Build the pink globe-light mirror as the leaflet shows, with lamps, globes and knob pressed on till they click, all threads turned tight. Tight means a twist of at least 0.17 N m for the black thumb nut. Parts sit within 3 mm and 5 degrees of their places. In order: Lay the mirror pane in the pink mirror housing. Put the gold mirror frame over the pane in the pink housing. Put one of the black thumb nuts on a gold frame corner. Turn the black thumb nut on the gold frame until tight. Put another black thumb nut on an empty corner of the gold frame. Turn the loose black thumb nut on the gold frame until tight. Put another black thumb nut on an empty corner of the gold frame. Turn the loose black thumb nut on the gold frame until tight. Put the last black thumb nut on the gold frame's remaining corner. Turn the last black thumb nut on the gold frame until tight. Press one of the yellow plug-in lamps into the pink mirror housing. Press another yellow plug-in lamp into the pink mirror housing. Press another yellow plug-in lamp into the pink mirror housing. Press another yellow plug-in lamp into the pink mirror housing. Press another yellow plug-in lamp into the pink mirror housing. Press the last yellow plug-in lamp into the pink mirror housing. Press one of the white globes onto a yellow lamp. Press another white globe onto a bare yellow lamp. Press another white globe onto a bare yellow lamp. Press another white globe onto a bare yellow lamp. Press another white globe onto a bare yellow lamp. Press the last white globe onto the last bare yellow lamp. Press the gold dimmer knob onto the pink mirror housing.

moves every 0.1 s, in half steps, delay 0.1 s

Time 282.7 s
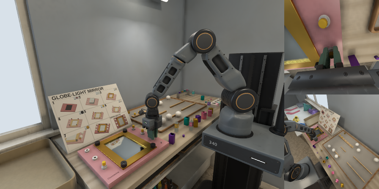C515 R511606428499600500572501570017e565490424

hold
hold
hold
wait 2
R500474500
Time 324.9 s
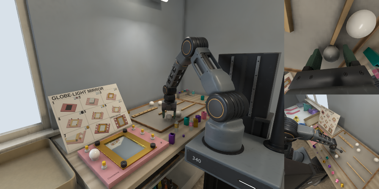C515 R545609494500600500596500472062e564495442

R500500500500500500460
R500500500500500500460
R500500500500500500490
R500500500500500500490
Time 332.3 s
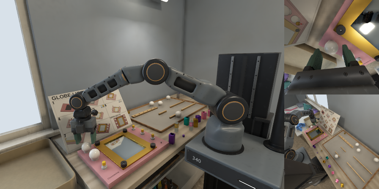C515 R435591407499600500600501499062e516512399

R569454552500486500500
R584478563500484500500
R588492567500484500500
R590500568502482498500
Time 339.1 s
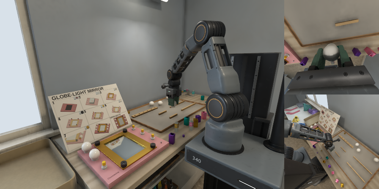C515 R547582482500600501572499569041e571480419

R428502410
R426502410
R426500410
R426500410
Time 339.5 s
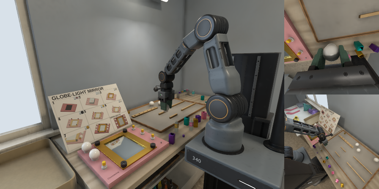C515 R532583464500600501572499569041e569478410

R428502410
R426502410498500500500
R426502410
R426500410
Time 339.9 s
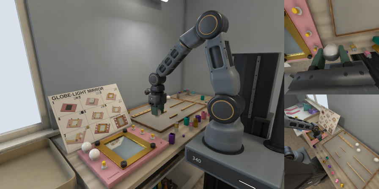C515 R517583446500600501572499569041e566477405

R428500410
R428502410
R426502410
R426502410
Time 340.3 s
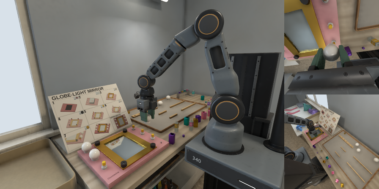C515 R504583430500600501572499569041e562478402

R426500410
R426502410
R426502410
R426504410
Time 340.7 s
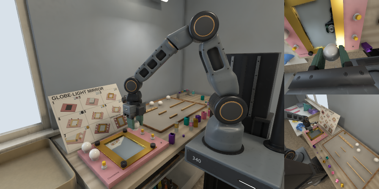C515 R489582411500600501572499569041e554480398

R428508412
R430518416
R435526419
R439534425
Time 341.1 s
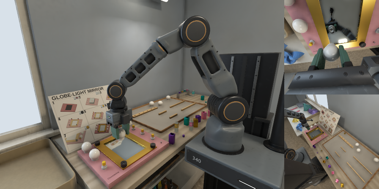C515 R474584394500600500572500569041e543485393

R444540433
R455538448
R467530463
R482518479
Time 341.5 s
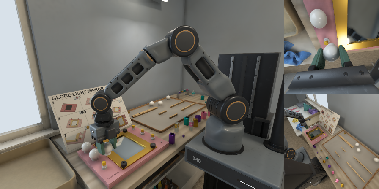C515 R463591380500600500572500569041e532493387

hold
R498502500500500500500
hold
R500500500
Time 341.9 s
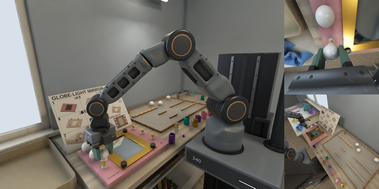C515 R461593377500600500572500569041e530495386

hold
hold
hold
R500520500
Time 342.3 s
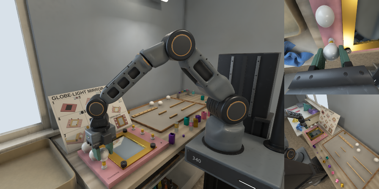C515 R461593377500600500572500569041e530495386

R500538502
R498542502
R500532500
R500524500
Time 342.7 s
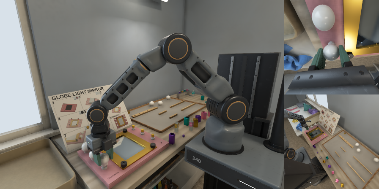C515 R460600378500600500572500569041e527498386

R500522500
R500524500
R498532500
R498540500
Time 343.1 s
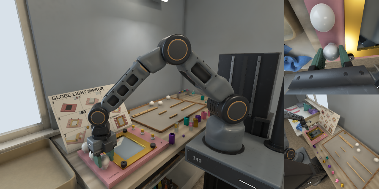C515 R461602378499600500572501569041e526499386

R498544498
R500524500
hold
hold
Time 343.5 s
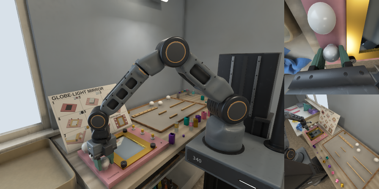C515 R460605377499600500572500569041e525501385

R500516500
R500508500
R500502500
R500496500
hold
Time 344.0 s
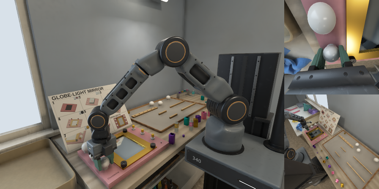C515 R460605377499600500572500569041e525500385

hold
R500494500500500498517
hold
hold
hold
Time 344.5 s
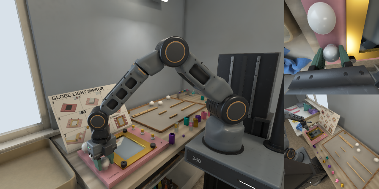C515 R460604377500600500572500569047e525500385

hold
R500502500500500500500
hold
hold
hold
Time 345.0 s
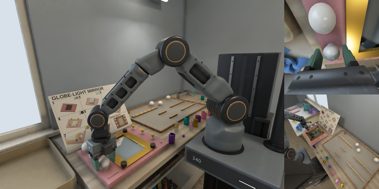C515 R460604377500600500572500569058e525500385

R500476500500500500504
R500448500
R500422500
R502414500
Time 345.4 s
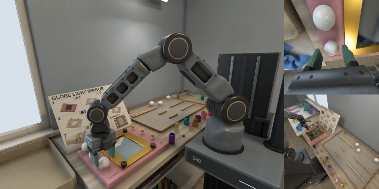C515 R460595377500600500572500569062e529496386

R500424500
R500446500
R500474500
hold
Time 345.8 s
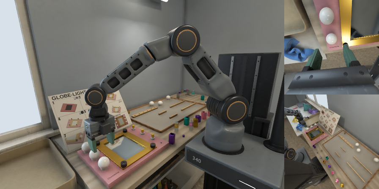C515 R460583377500600500572500569062e534492387

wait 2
R500500500
hold
B495500500
B485500500
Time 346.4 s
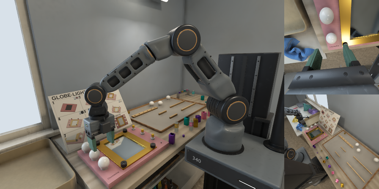C515 R461583378500600500572500569062e534492387

B474500500
B464500501
B455500502
B446500502
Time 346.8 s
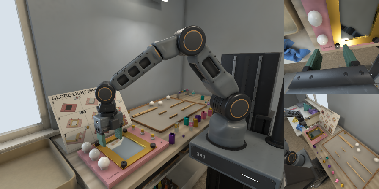C515 R471583387500600500572500569062e544492396

B439500502
B434500502
B431500502
B429500502
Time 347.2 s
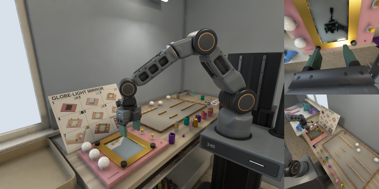C515 R488583403500600500572500569062e559492410

B429500502
B431500502
B435500502
B440500502
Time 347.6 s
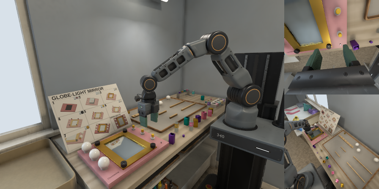C515 R511583424500600500572500570062e585492434

B447500502
B455500502
B465500501
B475500501
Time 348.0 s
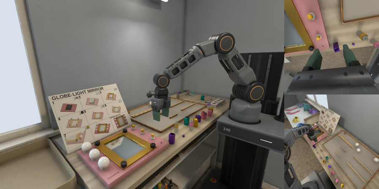C515 R524583436500600500571500570062e596492445

B486500500
hold
hold
hold
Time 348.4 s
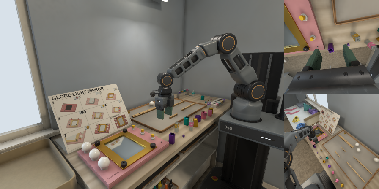C515 R528583439500600500571500570062e601492450

hold
R506500526502502502500 B500500500
R511500555504502504500
R517500585504504504500
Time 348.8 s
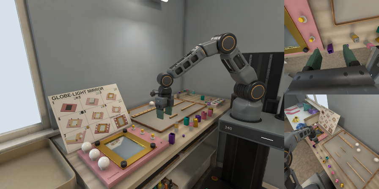C515 R529583443499600501572500570062e602491450

R521498603506506505500
R524500612508506505500
R526500614508506505500
R526500614508506505500
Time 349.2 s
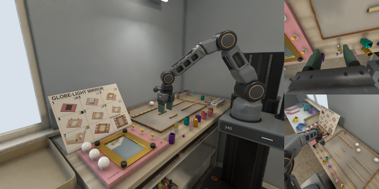C515 R533583464496600506574499567062e606488457

R524500614508506505500
R524498614508506505500
R524500614508506505500
R524500614509506507500
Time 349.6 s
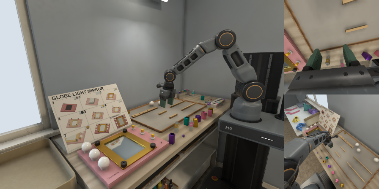C515 R539583490492599512577499563062e611485467

R524500612509506507500
R524498614508506505500
R524498614508506505500
R524498614508506505500
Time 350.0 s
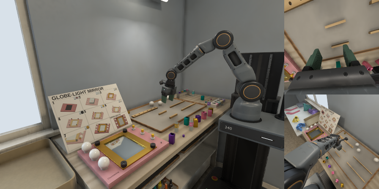C515 R545583514488598518580499560062e613486474

R524500612510506505500
R524500614510506505500
R524500614508506505500
R524498614509506507500
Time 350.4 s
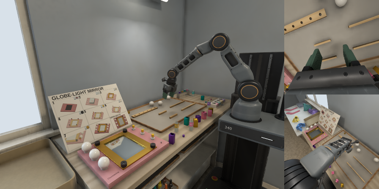C515 R550583538485596524583499556062e614488483

R524498614509506507500
R524500612508506505500
R524500614508506505500
R524500614508506505500
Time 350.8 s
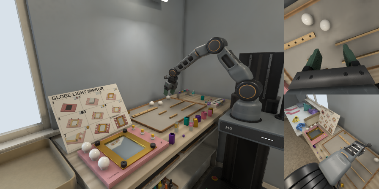C515 R555582561482594530585499553062e615493493

R524500612509506507500
R524504610509506507500
R524510608508504505500
R521520603506504503500
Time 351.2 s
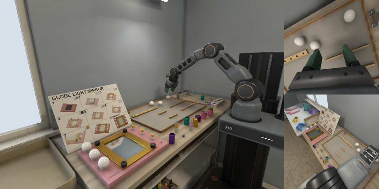C515 R560583582480591535587500550062e615498501

R520532595
R518544587502502502500
R517550577
R511544559
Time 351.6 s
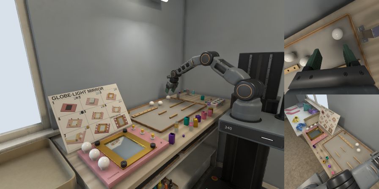C515 R565591603479590537588500548062e615515516

R508534541
R502518520
hold
R500498500
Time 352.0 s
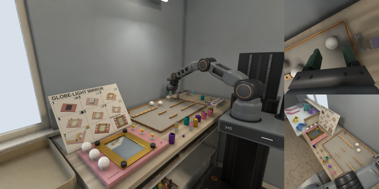C515 R567596609479590537588500548062e615521520

hold
R500500500
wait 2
R500484500
R500464500
R500448500
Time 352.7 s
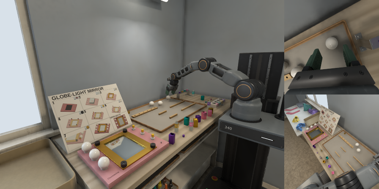C515 R567594609479590538588500548062e615520519

R500446498
R498452500
R500466500
R500482500
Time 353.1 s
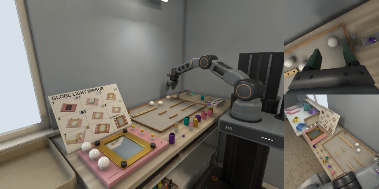C515 R566584608479590538588500548062e616516518

hold
hold
hold
B496500500
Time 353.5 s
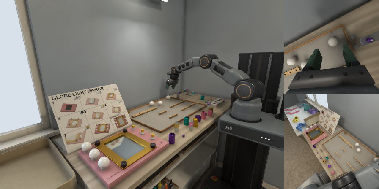C515 R566582608479590538588500548062e616516517

B484500500
B468500500
B454500500
B448500500
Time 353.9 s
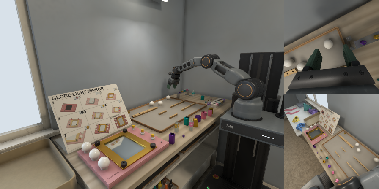C515 R573582614479590538588500548062e620516522

B449500501
B457500501
B470500501
hold
